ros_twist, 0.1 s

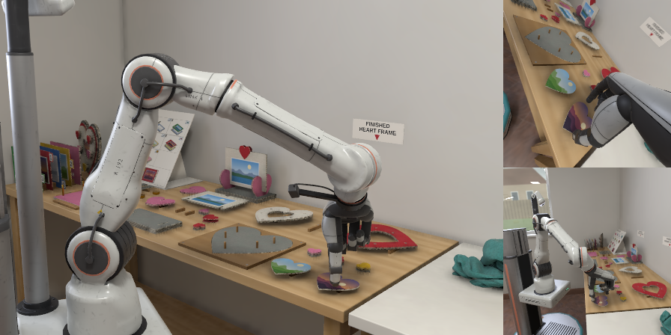R 541 -122 825, 0 0 -100, 51 86 0, 54, tips 22 15 177, 22 118 178, 9 62 106, -14 57 94, -30 56 84. Base. Camera -134 -1130 1310, 41 89 -21, 91 -42 1

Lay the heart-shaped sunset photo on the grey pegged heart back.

twist: {linear: {x: 0.000, y: -0.008, z: -0.056}, angular: {x: 0.00, y: 0.00, z: 0.00}}
gripper: {position: 0.049}
thumb: {thumb_x: 0.000, thumb_y: 0.061, thumb_z: 0.000}
index: {index_x: 0.000, index_y: -0.041, index_z: 0.000}
middle: {middle_x: 0.000, middle_y: 0.000, middle_z: 0.000}
ring: {ring_x: 0.000, ring_y: 0.000, ring_z: 0.000}
little: {little_x: 0.000, little_y: 0.000, little_z: 0.000}
cmd_vel: {linear: {x: 0.000, y: 0.000}, angular: {z: 0.00}}
